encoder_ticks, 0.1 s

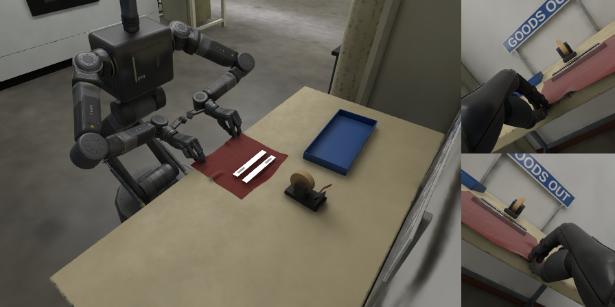R joints 65 37 -107 126 -31 -95 103, 461 -99 810, 68 0 -73, 73 0 68, 1, tips 15 37 124, 24 52 126, 6 54 125, -10 40 66, -21 39 60. L joints 63 41 -104 127 -32 -92 101, 462 114 811, 68 0 -73, -73 0 -68, 0, tips 15 -37 125, 25 -50 126, 7 -52 125, -10 -40 66, -21 -39 60. Torso joints 224. Base. Camera 1105 -717 1592, -48 60 -64, 78 63 0
2789,2472,836,3481,1701,968,3214,1,15,37,124,24,52,126,6,54,125,-10,40,66,-21,39,60,2764,2514,866,3494,1684,1003,3202,0,15,-37,125,25,-50,126,7,-52,125,-10,-40,66,-21,-39,60,224,0,0,2048

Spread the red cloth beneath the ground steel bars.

2850,2490,920,3517,1981,1014,3153,0,15,42,124,24,46,124,6,49,125,-10,40,66,-21,39,60,2832,2528,943,3529,1973,1039,3135,0,15,-35,124,24,-48,125,7,-47,125,-10,-40,66,-21,-39,60,224,0,0,2048
